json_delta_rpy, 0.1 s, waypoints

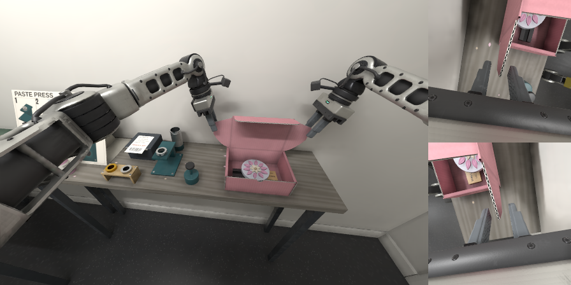R 579 -286 185, 0 33 -95, 100 -1 0, 30. L 583 53 186, 0 -33 -94, -100 1 0, 29. Base. Head 6 39. Camera 125 9 474, 77 8 -63, 10 -100 0

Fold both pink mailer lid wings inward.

{"right": {"position": {"x": 0.0, "y": -0.1, "z": 0.4}, "rotation": {"roll": 0.1, "pitch": -0.2, "yaw": -0.7}, "grip": 0.00}, "left": {"position": {"x": 0.0, "y": 0.2, "z": 0.5}, "rotation": {"roll": 0.0, "pitch": 0.0, "yaw": -0.5}, "grip": 0.00}, "head": {"pan": -0.3, "tilt": -0.2}}
